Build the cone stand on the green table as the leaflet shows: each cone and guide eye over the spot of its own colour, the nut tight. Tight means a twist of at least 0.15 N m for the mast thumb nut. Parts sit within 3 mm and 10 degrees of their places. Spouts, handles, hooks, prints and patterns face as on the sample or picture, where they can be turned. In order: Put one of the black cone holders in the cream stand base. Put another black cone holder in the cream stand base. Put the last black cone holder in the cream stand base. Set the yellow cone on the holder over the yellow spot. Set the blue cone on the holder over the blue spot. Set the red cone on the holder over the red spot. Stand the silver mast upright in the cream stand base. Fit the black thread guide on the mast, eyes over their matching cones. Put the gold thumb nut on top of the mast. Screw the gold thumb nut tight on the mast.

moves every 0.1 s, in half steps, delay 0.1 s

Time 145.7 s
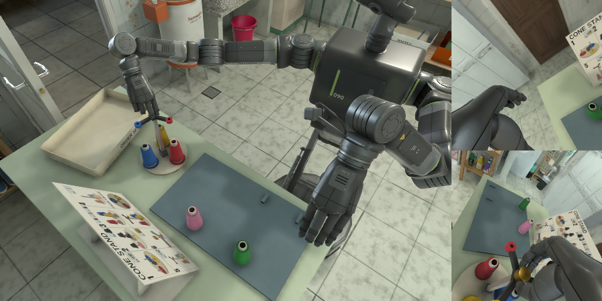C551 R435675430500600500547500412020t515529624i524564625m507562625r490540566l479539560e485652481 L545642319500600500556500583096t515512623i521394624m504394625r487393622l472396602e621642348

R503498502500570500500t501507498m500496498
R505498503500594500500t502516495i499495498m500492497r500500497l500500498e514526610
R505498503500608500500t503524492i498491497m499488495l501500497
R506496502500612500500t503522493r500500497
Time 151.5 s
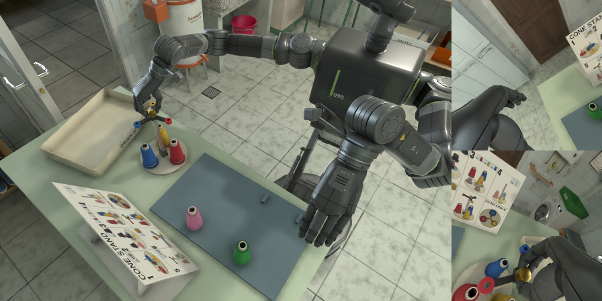C551 R435675430500600500410500456015t515531624i523562625m506560625r490541557l478541552e489657507 L545642319500600500556500583096t515512623i521394624m504394625r487393622l472396602e621642348

R503496500500560500500
R504496501500560500500
R504496501500558500500
R504496501502558501500
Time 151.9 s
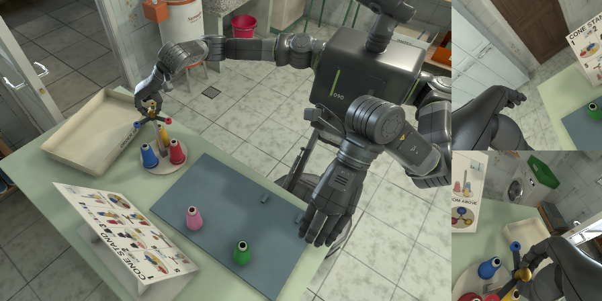C551 R435675430500600500400500496015t514531624i523562625m506560625r490542556l478542551e487659500 L545642319500600500556500583096t515512623i521394624m504394625r487393622l472396602e621642348

R503496500502558501500e492498448
R503496500500558500500
R503496500500542500500
R504496501500522500500
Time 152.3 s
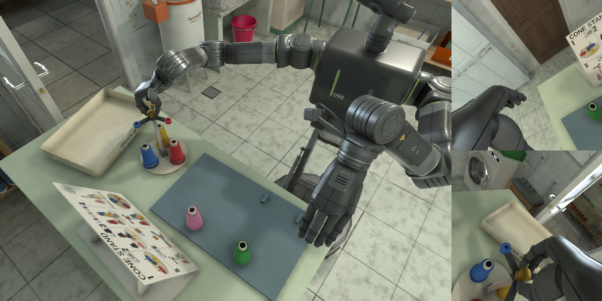C551 R435675430500600500406500535015t514531624i523562625m506560625r490542556l478542551e485659490 L545642319500600500556500583096t515512623i521394624m504394625r487393622l472396602e621642348

hold
hold
hold
hold
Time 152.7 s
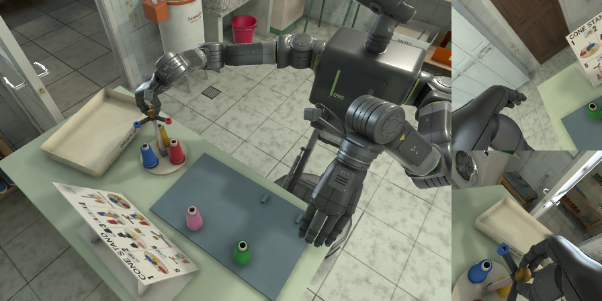C551 R435675430500600500408500540015t514531624i523562625m506560625r490542556l478542551e485659487 L545642319500600500556500583096t515512623i521394624m504394625r487393622l472396602e621642348

Rt502519494i499489497m500492497r500501499
Rt501508498i499495499m500496499r500501500
Rt500499500i499500500m500501500r500499500
R502496501500496500500t500499500i500501500r500499500
R502496501500476500500t500499500i500502500m500502500
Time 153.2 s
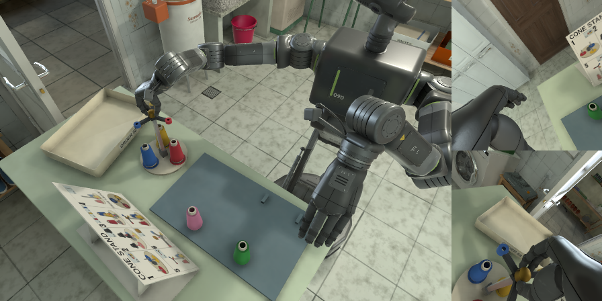C551 R435675430500600500408500540017t514529624i523562626m506561625r490542556l478542551e485659487 L545642319500600500556500583096t515512623i521394624m504394625r487393622l472396602e621642348

R503498502500452500500t500499500i500502500m500502500
R504498501500420500500t500497500i500504500m500503500
R503498502500396500500
R503496502500384500500t500499500m500504500r500500502l500499501
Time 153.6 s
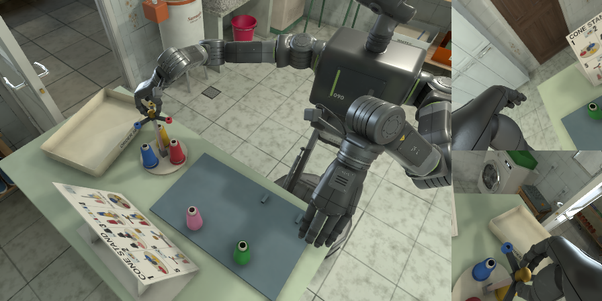C551 R435675430500600500402500519021t514528624i523565626m506563625r490542556l478542551e486659495 L545642319500600500556500583096t515512623i521394624m504394625r487393622l472396602e621642348

R504496501498382499500t500499500r500499504
R504496498498382499500t501499500r500501505l501498505
R503496500497386500500r500499506l501499504
R503496500497386500500m501501500
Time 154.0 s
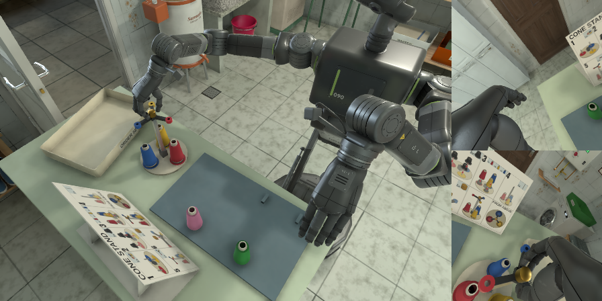C551 R435675430501600501417501444027t514526624i524568626m506567625r490541559l478540552e489657508 L545642319500600500556500583096t515512623i521394624m504394625r487393622l472396602e620642348

R502496501497388500500r500498503l500500502e486504454
R503496500498386499500r500500502
R502498501500386500500r500500502l500500502
R504498498499400502500
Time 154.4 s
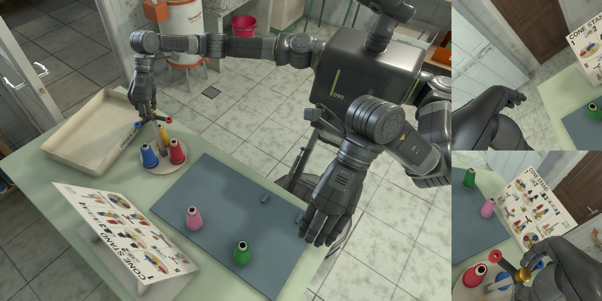C551 R435675430500600500481500402028t515525624i524568626m507568625r490540564l479539556e487658500 L545642319500600500556500583096t515512623i521394624m504394625r487393622l472396602e621642348

R506498499499420502500i500498500m500499500l500500502
R506496502502452501500t500504501i500494500m500495500
R505496503502480501500
Rt500504500i500494500m500495500
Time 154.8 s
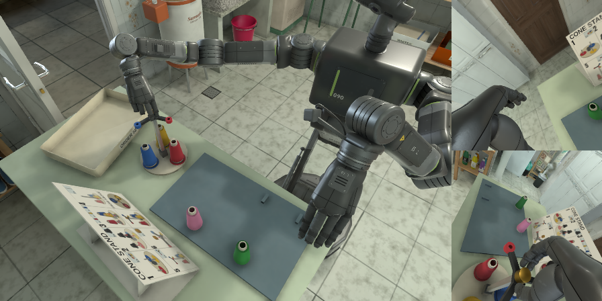C551 R435675430501600500545499411025t515526624i524566626m507567625r490540566l478539559e485653481 L545642319500600500556500583096t515512623i521394624m504394625r487393622l472396602e621642348

Rt500503500i500494500m500495500
R502498501502516501500t500501499i500499499m500495500
R503498500502538501500m500495500
R504498501500554500500t500506499i499495499m500499499e505526574
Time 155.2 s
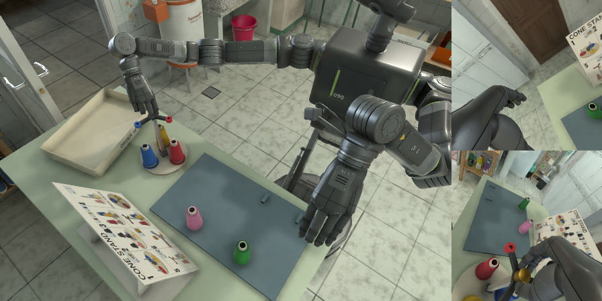C551 R435675430500600500544500410019t515527625i524561626m507561626r490540566l478539559e485653481 L545642319500600500556500583096t515512623i521394624m504394625r487393622l472396602e621642348

R506496502497560500500t501515497i499491499m499496498r500500498l501500499
R505498503497560500500t502523494i498488497m499492496r500500497l501500497
R504498501500560500500t504526491i498486495m499489495
R503498500500560500500t505524492r500500497l501500497
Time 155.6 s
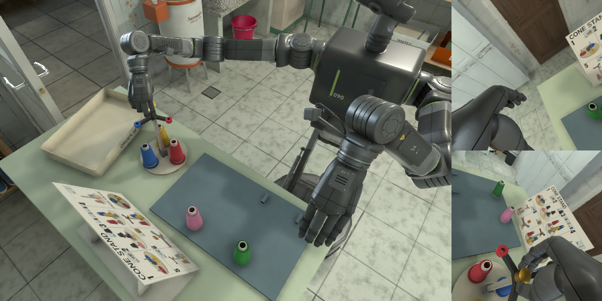C551 R435675430500600500507500400016t514529625i524560626m506560625r490540564l479539558e486657496 L545642319500600500556500583096t515512623i521394624m504394625r487393622l472396602e621642348

R503498500500558500500t505525491i497485494m499489495r500500497
R503498500500558500500r500500497l500500498
R504498501500558500500
R504496501500560500500r500500497l500500498
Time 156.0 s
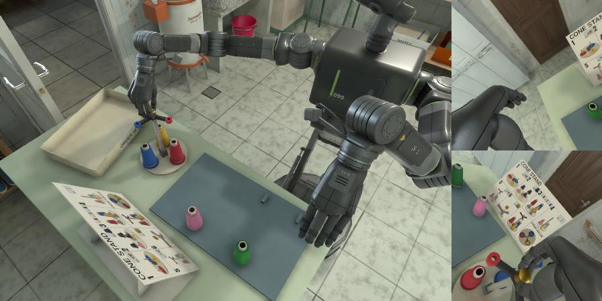C551 R435675430500600500467500406015t514530625i524560626m505559625r491540561l479540555e488658505 L545642319500600500556500583096t515512623i521394624m504394625r487393622l472396602e621642348

R502496501500560500500
R502498501500560500500
R503498500499560502500r499501499l500501499
R504496501500558500500
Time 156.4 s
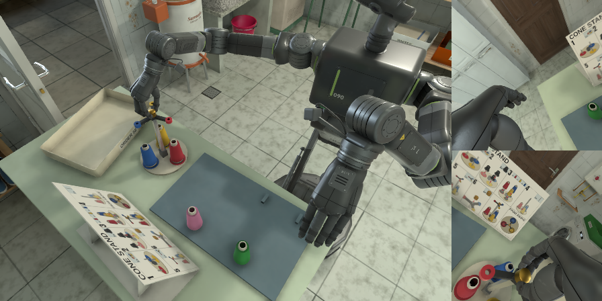C551 R435675430500600500431500427015t514530625i524560626m505559625r491540558l479539553e489657509 L545642319500600500556500583096t515512623i521394624m504394625r487393622l472396602e620642348

R504496501500558500500
R503496500500560500500t506524491i497484494r500501499l500501499
R503496500500560500500
R504496498500560500500
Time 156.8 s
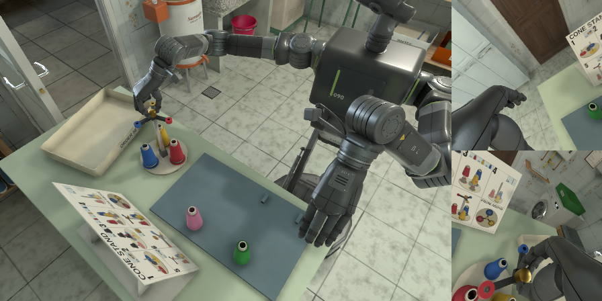C551 R435675430500600500408500461015t514530624i524560626m505559625r490541557l478541552e488658506 L545642319500600500556500583096t515512623i521394624m504394625r487393622l472396602e620642348

R504496501500558500500m500491496r500502499l500501499e490500459
R504496501502558501500
R503496502502558501500
R504496501500560500500
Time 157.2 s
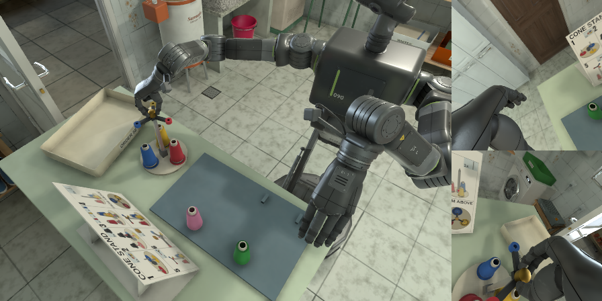C551 R435675430500600500400500496015t515530624i524560626m505559625r490542556l478542551e487658498 L545642319500600500556500583096t515512623i521394624m504394625r487393622l472396602e620642348

R504496501500560500500
R506496499500542500500
R504496501502520501500
hold
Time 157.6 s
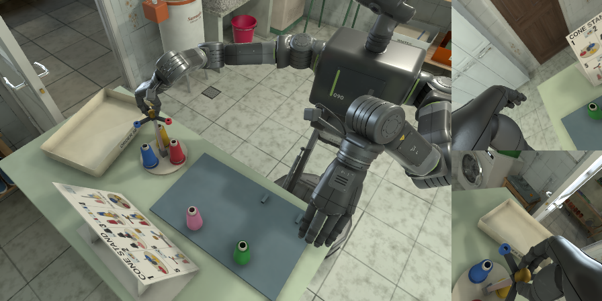C551 R435675430500600500407500536015t514530624i524560626m505559625r490543556l478542551e485659488 L545642319500600500556500583096t515512623i521394624m504394625r487393622l472396602e621642348

hold
R503496500
Rt504516495i498489496m500494497
R503496500498500499500t501504499i500497499m500498499
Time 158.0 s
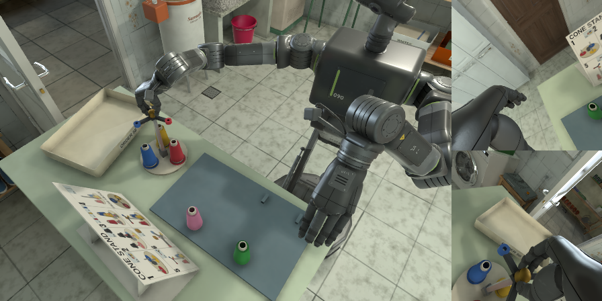C551 R435675430499600500408499540015t514530624i524560626m506559625r490543556l478542551e485659487 L545642319500600500556500583096t515512623i521394624m504394625r487393622l472396602e621642348

Rt500499500i500501500m500501500
Rt500499500i500502500m500501500
R504498501500494500500t500499500i499502500m500502500
R504498501500474500500t501498500i500502500m500502500
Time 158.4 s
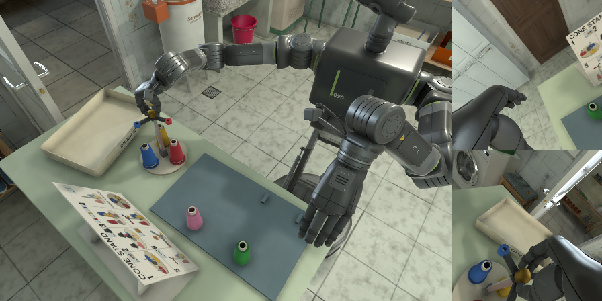C551 R435675430500600500408500539019t513527624i524562626m506561625r490543556l478542551e485659487 L545642319500600500556500583096t515512623i521394624m504394625r487393622l472396602e621642348

R503498502500446500500t501495500i500508500m500507500r500499502l500499501
R503496502500414500500t501496500i500506500r500497503l501497503
R503496502500394500500t501500500i499504499r500498506l500498504
R503496502500384500500r500499504l501499506e519484584
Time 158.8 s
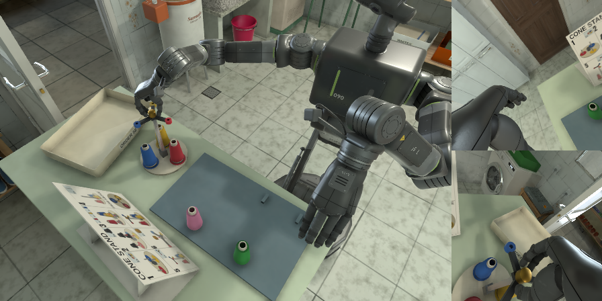C551 R435676430501600500400501507029t514523624i524568626m506567625r490541558l478541552e486659496 L545642319500600500556500583096t515512623i521394624m504394625r487393622l472396602e620642348

R504496501498382499500m501500500l501499505
R503496500498382499500r500500502
R502498497497386500500r500500502l500500502
R501496498497386500500r500500502
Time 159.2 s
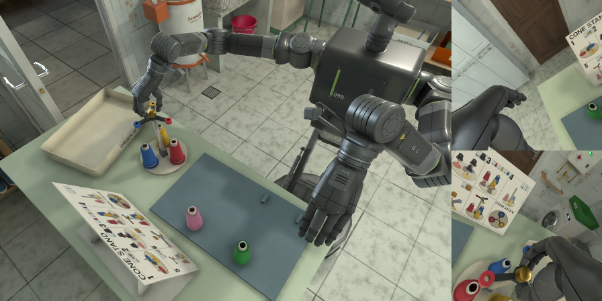C551 R435675430501600501426502433029t515525624i523569625m506568625r490540562l479539558e489657508 L545642319500600500556500583096t515512623i521394624m504394625r487393622l472396602e620642348

R503496500497386500500r500500502l500500501
R502496501497386500500r500500502
R502498501499390502500r500500502
R504498501500404500500
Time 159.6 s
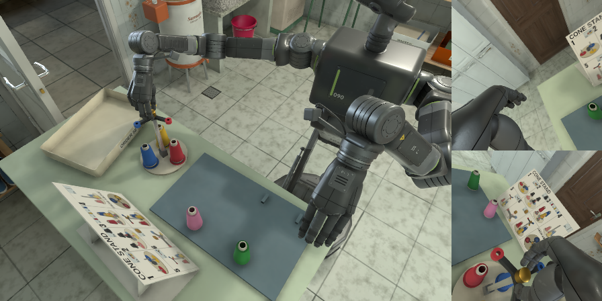C551 R435675430501600500485500401029t515525624i523569625m507568625r490540564l479539559e487658499 L545642319500600500556500583096t515512623i521394624m504394625r487393622l472396602e621642348

R506496499502426501500t500503500i500499500m500497500
R507496500502458501500t500506500i500496500m500495500
Rm500494500
Rt500505500i500496500m500494500
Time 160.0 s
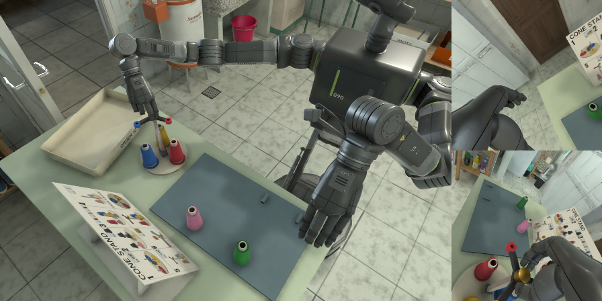C551 R435675430501600500546499411024t515528625i523567625m507566626r490540566l479539559e485653481 L545642319500600500556500583096t515512623i521394624m504394625r487393622l472396602e621642348

Rt500502500i500496500m500494500
R502498501500520500500t500500499i500496500m500500499
R503498500500542500500t500503499i501500500m500498499
R503498502500558500500t501512497i500498499m499495498r500500499l500500499e504524578
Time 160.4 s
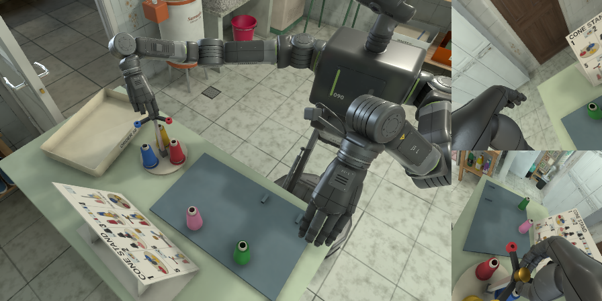C551 R435675430501600500543500410019t515529625i523563625m507562626r490540566l479539559e485653482 L545642319500600500556500583096t515512623i521394624m504394625r487393622l472396602e621642348

R505496503499560502500t503520495i499494498m499490497r500500497l501500497
R506496502499558502500t505525491i498490496m499487494
R506496499500558500500t506523492m499486494r500500497l501501497
R504496498500560500500i498490497r500500497l501500497
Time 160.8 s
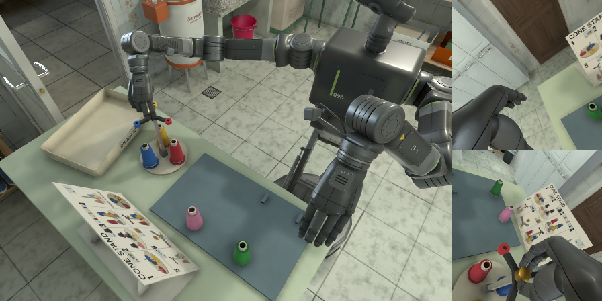C551 R435675430500600500505500400016t512532624i524563625m506562626r490540563l479539557e486657497 L545642319500600500556500583096t515512623i521394624m504394625r487393622l472396602e621642348

R503496500500560500500m499486494r500500497l500500498
R504496501500560500500t509523492r500500497l500500498
R504496501498560499500
R503496500499560502500t511523492r500501497l500501498
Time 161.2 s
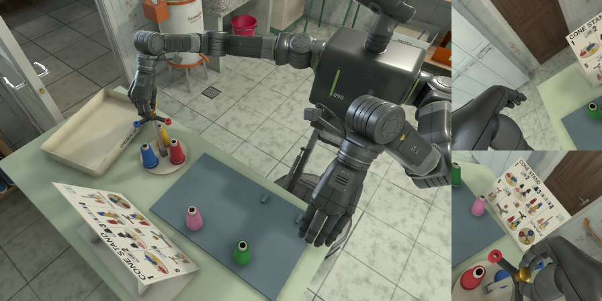C551 R435675430500600501469501405015t510532624i524562625m506561626r490540560l479539554e488657506 L545642319500600500556500583096t515512623i521394624m504394625r487393622l472396602e621642348

R503496500499558502500
R503496500500484500500
Rt514523492r499501499l500501499
hold
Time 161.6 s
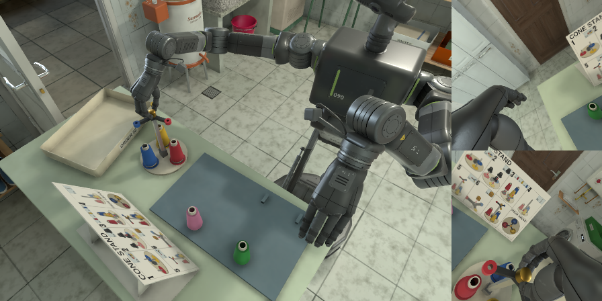C551 R435675430500600501443500418014t509532624i524561625m506562626r491541557l479540552e489657509 L546642319500600500556500583096t515512623i521394624m504394625r487393622l472396602e621642348

hold
Ri497490496r500501499l500501499
R504498501500504500500
R504498501500512500500
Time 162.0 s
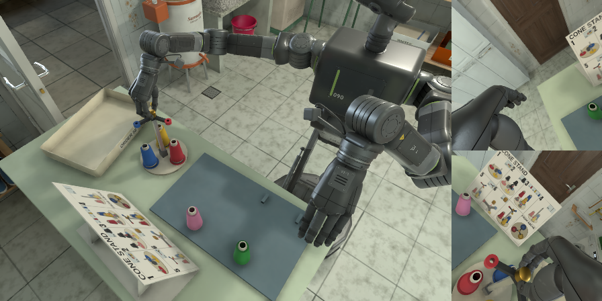C551 R435675430500600500453500412015t513532624i524562625m505561626r490542557l478541551e489657508 L545642319500600500556500583096t515512623i521394624m504394625r487393622l472396602e621642348

R504498501500520500500
R504496501500522500500
R503496500500520500500
Rt513524491r500501500
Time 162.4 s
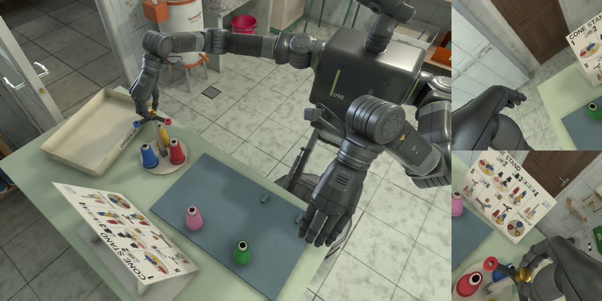C551 R435675430500600500444500417015t511532624i523562625m505561626r490542556l478542551e489657509 L545642319500600500556500583096t515512623i521394624m504394625r487393622l472396602e621642348

hold
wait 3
R503496502t515524491i498490497
hold
hold
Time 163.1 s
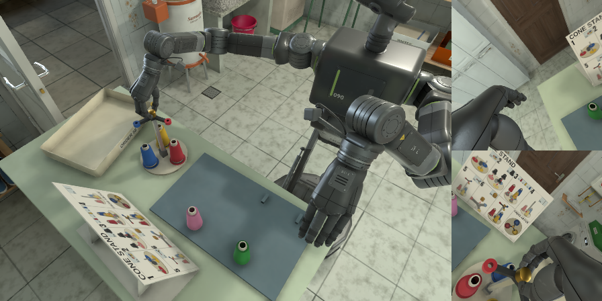C551 R435675430501600500441500419015t511532624i524562625m505561626r490543556l478542551e489657509 L545642319500600500556500583096t515512623i521394624m504394625r487393622l472396602e621642348

hold
R503496500500490500500
R503496500500474500500
R503496500500454500500
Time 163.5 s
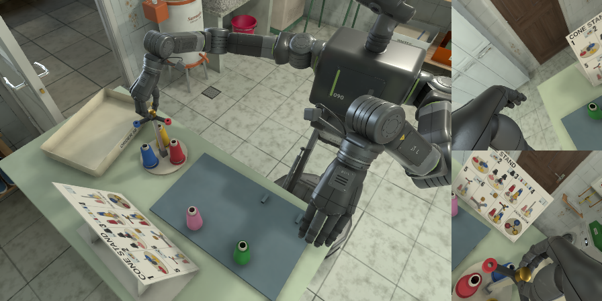C551 R435675430501600500443500418015t512532624i524562625m506561626r490543556l478542551e489657509 L545642319500600500556500583096t515512623i521394624m504394625r487393622l472396602e621642348

R504498501500442500500t513524491i497488496
R504498501500448500500
R504496501500460500500t507518494i498490497m500491496
R504496501500478500500t500507498i500496499m500498499
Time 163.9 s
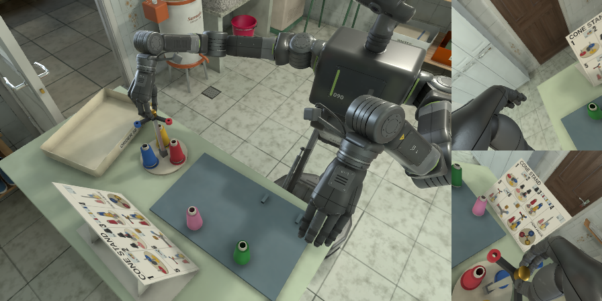C551 R435675430501600500470500405015t518531625i523563625m505559625r490543556l478542551e488658504 L545642319500600500556500583096t515512623i521394624m504394625r487393622l472396602e621642348

Rt497500500i501500500m500502501
Rt498499500i500501500m500503501
R504494501t499499500i500501500m500503500
R504476501t499498500i500502500m500503500
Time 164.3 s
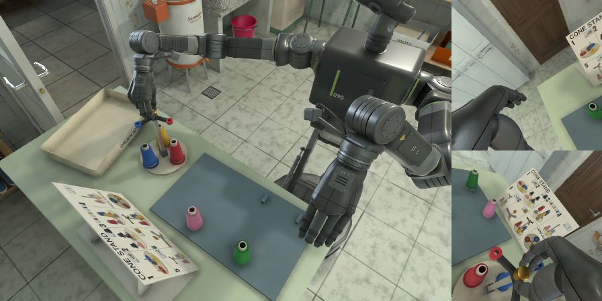C551 R435675430501600500484500401019t517529625i524565626m505561626r490543556l478542551e487658502 L545642319500600500556500583096t515512623i521394624m504394625r487393622l472396602e621642348

R506452502t499495499i500505499m500508499r500499501l500499501
R518422505t499489499i500510499m500512499r500500503
R532410513t499486500i500514500m501515500r500499504l501498505
R560424522t499485500i500515500m501515500r500497504l501499503
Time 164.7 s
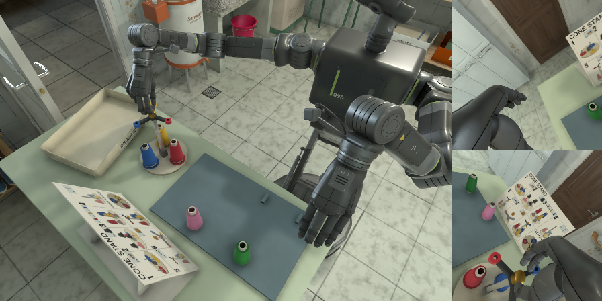C551 R436668431501600500483500401031t516524624i524571625m505569625r490542557l478541551e487656500 L545642319500600500556500583096t515512623i521394624m504394625r487393622l472396602e621642348

R577454529i500509500r500498505l501499506
R571480530r500499505
R551490521l500499504
R526498508r500500502l500500502
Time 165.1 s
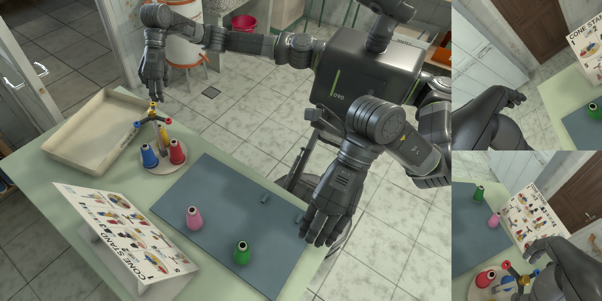C551 R447657435500600500483500401059t515510624i524584625m506584625r490540563l479540557e489654507 L545642319500600500556500583096t515512623i521394624m504394625r487393622l472396602e621642348

Rr500500501l500500501
R503498500
hold
hold
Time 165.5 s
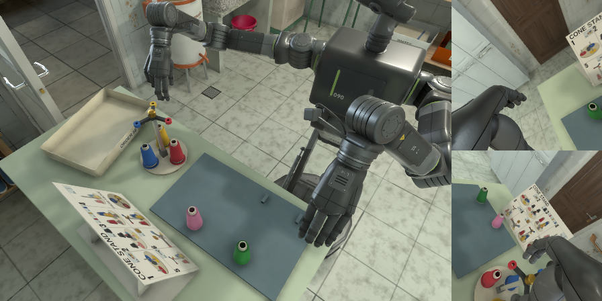C551 R451657436501600500483500401060t515509624i524584625m506584625r490540566l479539559e490654510 L545642319500600500556500583096t515512623i521394624m504394625r487393622l472396602e620642348

hold
hold
R503498502
hold
